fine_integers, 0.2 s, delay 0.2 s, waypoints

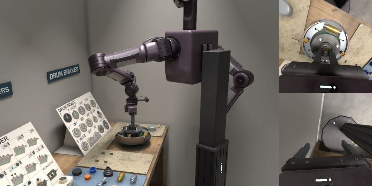R 26 -233 727, 0 -1 -100, -71 71 -1, 110. L 306 196 979, -1 0 -100, -72 70 0, 23. Base. Camera -675 1167 1502, 67 -70 -24, -73 -68 -2
2631,-23268,72688,11992,-28994,148,11000,30559,19595,97881,12243,-28874,-43,2308,0,0,0

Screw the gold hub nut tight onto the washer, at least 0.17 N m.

2610,-23272,72679,12123,-28963,123,11000,30578,19585,97929,-1204,-31346,-59,1307,-49,-3,0
